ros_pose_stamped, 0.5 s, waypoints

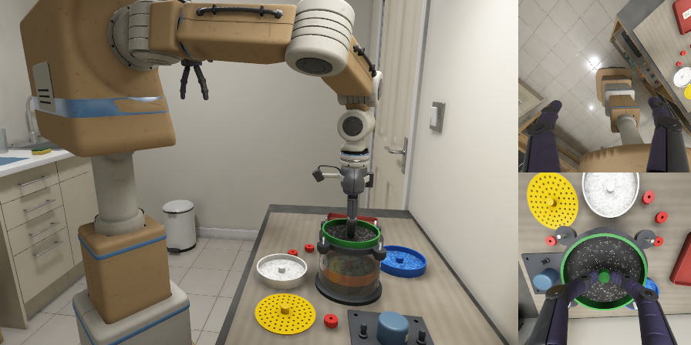R 341 -502 155, 1 0 -100, 83 56 1, 13, tips 0 -16 145, 0 14 146. L 326 117 444, 0 0 -100, 0 -100 0, 126, tips 0 75 146, 0 -74 147. Base. Camera -256 -869 467, 64 72 -25, 75 -67 -2
right_pose: {position: {x: 0.3408, y: -0.5018, z: 0.1555}, orientation: {x: 0.470, y: 0.883, z: 0.003, w: 0.005}}
right_gripper: {position: 0.0126}
right_thumb: {thumb_x: 0.0000, thumb_y: -0.0156, thumb_z: 0.1455}
right_index: {index_x: 0.0000, index_y: 0.0135, index_z: 0.1462}
left_pose: {position: {x: 0.3263, y: 0.1168, z: 0.4438}, orientation: {x: -1.000, y: 0.000, z: 0.002, w: 0.001}}
left_gripper: {position: 0.1261}
left_thumb: {thumb_x: 0.0000, thumb_y: 0.0746, thumb_z: 0.1460}
left_index: {index_x: 0.0000, index_y: -0.0740, index_z: 0.1466}
base: {forward: 0.0000, left: 0.0000, turn_left: 0.000}

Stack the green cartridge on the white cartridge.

right_pose: {position: {x: 0.3130, y: -0.4570, z: 0.1982}, orientation: {x: 0.413, y: 0.911, z: 0.004, w: -0.001}}
right_gripper: {position: 0.0006}
right_thumb: {thumb_x: 0.0000, thumb_y: -0.0060, thumb_z: 0.1417}
right_index: {index_x: 0.0000, index_y: -0.0015, index_z: 0.1401}
left_pose: {position: {x: 0.3267, y: 0.1170, z: 0.4436}, orientation: {x: -1.000, y: 0.000, z: 0.001, w: 0.000}}
base: {forward: 0.0001, left: 0.0000, turn_left: 0.000}
